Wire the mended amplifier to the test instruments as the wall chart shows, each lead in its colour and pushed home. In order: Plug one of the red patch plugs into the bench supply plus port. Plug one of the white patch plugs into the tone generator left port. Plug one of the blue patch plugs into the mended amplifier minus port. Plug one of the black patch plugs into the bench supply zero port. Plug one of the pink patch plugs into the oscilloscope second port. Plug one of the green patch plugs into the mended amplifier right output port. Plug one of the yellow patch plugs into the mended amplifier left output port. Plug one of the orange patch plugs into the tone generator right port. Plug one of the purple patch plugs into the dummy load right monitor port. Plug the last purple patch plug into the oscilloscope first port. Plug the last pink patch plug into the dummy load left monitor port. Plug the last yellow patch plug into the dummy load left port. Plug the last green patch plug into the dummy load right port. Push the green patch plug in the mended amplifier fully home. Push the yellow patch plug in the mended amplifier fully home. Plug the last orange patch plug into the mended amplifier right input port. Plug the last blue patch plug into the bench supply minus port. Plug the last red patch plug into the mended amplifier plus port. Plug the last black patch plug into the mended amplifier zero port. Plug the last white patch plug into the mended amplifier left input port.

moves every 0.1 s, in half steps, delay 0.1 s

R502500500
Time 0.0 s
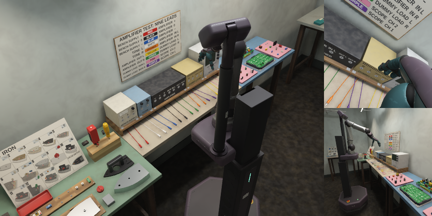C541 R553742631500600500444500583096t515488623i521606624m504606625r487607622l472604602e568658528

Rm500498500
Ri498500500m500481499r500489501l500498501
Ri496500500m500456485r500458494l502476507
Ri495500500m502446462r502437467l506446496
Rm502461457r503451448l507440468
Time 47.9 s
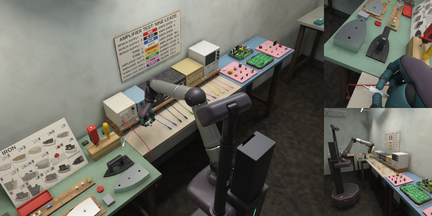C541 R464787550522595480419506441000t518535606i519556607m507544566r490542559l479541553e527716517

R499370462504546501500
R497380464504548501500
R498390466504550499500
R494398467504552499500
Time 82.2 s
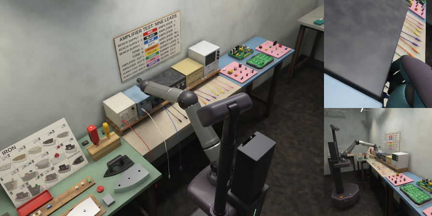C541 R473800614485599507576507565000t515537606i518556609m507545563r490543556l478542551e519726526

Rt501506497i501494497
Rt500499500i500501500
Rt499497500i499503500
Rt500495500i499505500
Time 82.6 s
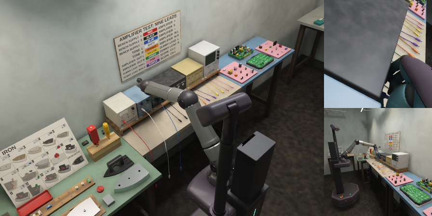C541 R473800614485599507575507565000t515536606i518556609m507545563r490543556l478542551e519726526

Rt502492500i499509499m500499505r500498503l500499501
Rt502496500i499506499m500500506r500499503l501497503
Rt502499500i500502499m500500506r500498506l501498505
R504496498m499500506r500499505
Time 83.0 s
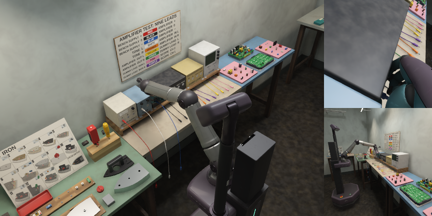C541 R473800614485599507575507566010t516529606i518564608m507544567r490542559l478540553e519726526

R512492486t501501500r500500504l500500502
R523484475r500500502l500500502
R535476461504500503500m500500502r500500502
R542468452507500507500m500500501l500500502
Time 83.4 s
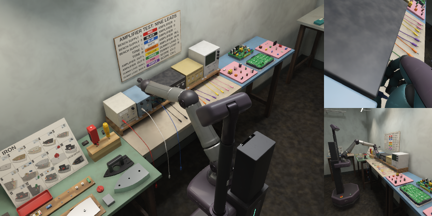C541 R475799612485599507575507566008t517530606i518564608m506544573r490541564l478539557e522722523

R549460445511500511500r500500502
R551456441514502512500l501500501
R540466454511502511500
hold
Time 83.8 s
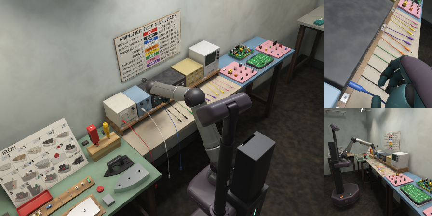C541 R481793605480597512575507566008t517530606i518564608m506543574r490541566l478539559e528714515

R511492489
hold
hold
hold
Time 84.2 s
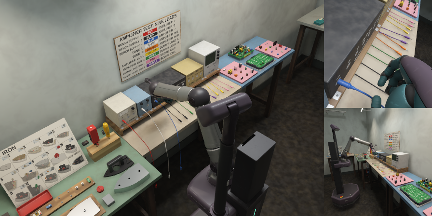C541 R484791602478596515575507565008t517530606i518564608m506543574r490541566l479539559e531711510

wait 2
R504500499498498498500
R508502499496496497500
R512506498491492493500
R516510496489490491500
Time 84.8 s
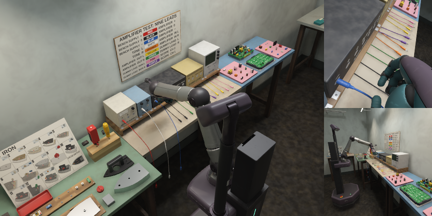C541 R484791602479597514575507566008t517530606i518564608m506543574r490541566l479539559e531711511

R520512495484486488500
R522514495480482486500
R525516493476478485500
R529520492472476484500e501510520
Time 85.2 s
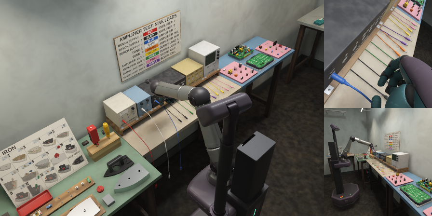C541 R487793601484599504570508571008t517530606i518564608m506543574r490541566l479539559e531711512

R533522490467472482500e499510520
R535522487465468482500e499512520
R537520487462464485500e501512524
R538520485458460485500e503514526
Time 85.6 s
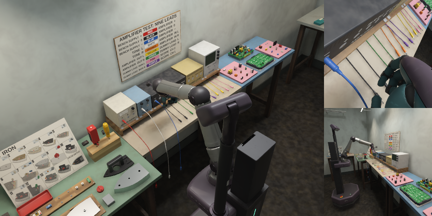C541 R492797599495599485559515579008t517530606i518564608m506543574r490541566l479539559e532713515

R538518483454456488500e504516528
R540518481452452490500e506518529
R540516479451448492500e506518529
R540514479449444497500e508518531
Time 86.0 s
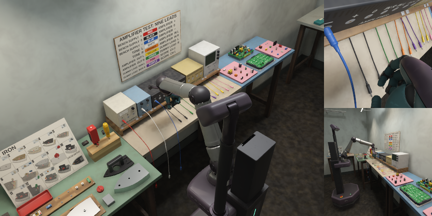C541 R500800595510591459538535586008t517530606i518564608m506543574r490541566l479539559e533716520

R542510478448442501500e508520533
R540508481448438507500e510522533
R540506483447434511500e512522533
R540504483448432517500e513522535
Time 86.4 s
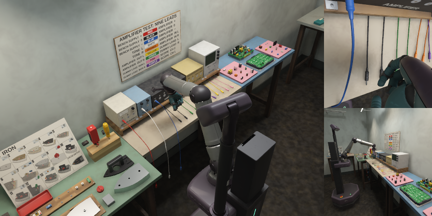C541 R505801592523579443514556582008t517530606i518564608m506543574r490541566l479539559e534718524

R540500485451430523500e515522534
R539498489453428528500e514524532
R537496491456426532500e516524532
R536496495459426538500e517524534
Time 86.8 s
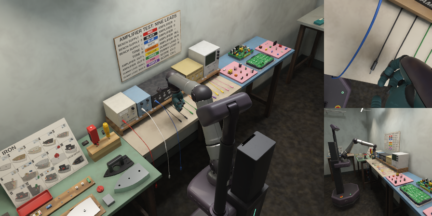C541 R512801589539565435479575563008t517530606i518564608m506543574r490541566l479539559e536721529

R536498497461426541500e519526534
R534496502466428545500e518526532
R533498502470428548500e520526530
R533496506474430552500e520524528
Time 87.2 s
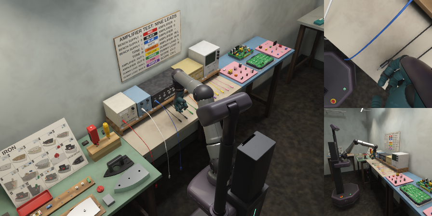C541 R518801589550562439443576530008t517530606i518564608m506543574r490541566l479539559e539725534

R531498508479434553500e520524528
R530498510483436553500e519522526
R526500511487440554500e519522524
R524500511491442554500e519522524
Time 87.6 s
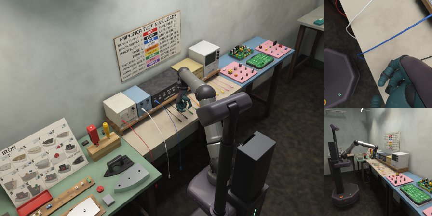C541 R522801591552570450419558497008t517530606i518564608m506543574r490541566l479539559e542728538

R522500511493446551500e519522522
R520500512496450549500e519520520
R516498512498454547500e516520518
R513500510500460544500e516518516
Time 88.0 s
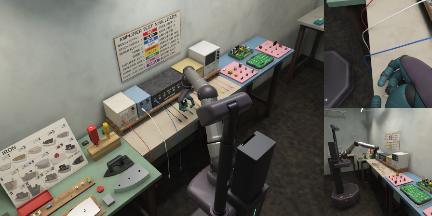C541 R525801594544581462411534470008t517530606i518564608m506543574r490541566l479539559e545731541

R513500510501464540500e514516514
R511500509503468538500e514514512
R509498507502472532500e511512511
R507498505504478528500e509510509
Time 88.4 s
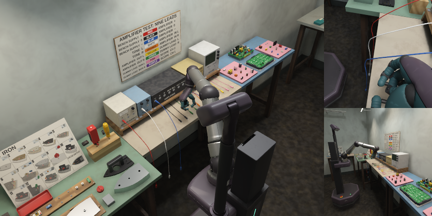C541 R527802596531590470413514452008t517530606i518564608m506543574r490541566l479539559e547733543

R504498503503482522500
R504500501502488516500
R502500502501492510500
hold
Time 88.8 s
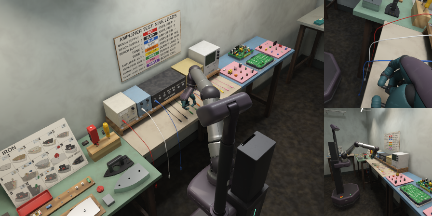C541 R527802597523594473417505444008t517530606i518564608m506543574r490541566l479539559e549734544

hold
R502498498
hold
hold
hold
R500498498
R499498496
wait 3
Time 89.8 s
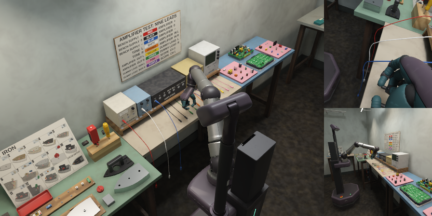C541 R527802597522594474418504443008t517530606i518564608m506543574r490541566l479539559e549735545

R481532521
R461566541
R445596560
R444602564
